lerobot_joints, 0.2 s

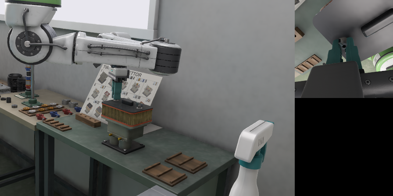R joints 42 86 -89 129 88 -93 111, 750 99 999, -1 0 -100, -41 -91 0, 12. Torso joints 429. Base. Camera -104 -782 1306, 75 62 -24, 65 -75 8
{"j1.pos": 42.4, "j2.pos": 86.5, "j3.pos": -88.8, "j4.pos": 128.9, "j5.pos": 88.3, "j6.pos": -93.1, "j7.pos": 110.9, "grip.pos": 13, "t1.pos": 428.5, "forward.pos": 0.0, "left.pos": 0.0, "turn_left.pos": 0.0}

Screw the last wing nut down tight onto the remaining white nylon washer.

{"j1.pos": 42.5, "j2.pos": 86.6, "j3.pos": -88.7, "j4.pos": 128.6, "j5.pos": 88.5, "j6.pos": -93.0, "j7.pos": 135.1, "grip.pos": 8, "t1.pos": 426.7, "forward.pos": 0.0, "left.pos": 0.0, "turn_left.pos": 0.0}
